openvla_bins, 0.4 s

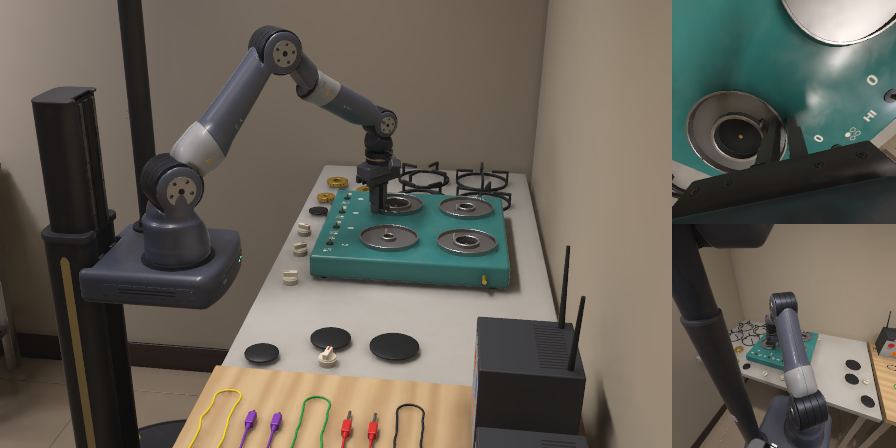R 107 -43 2012, 1 92 39, -75 26 -61, 14. Base. Camera 1650, 0 -92 -38

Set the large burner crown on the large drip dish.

124 105 129 128 128 128 32 128 128 128
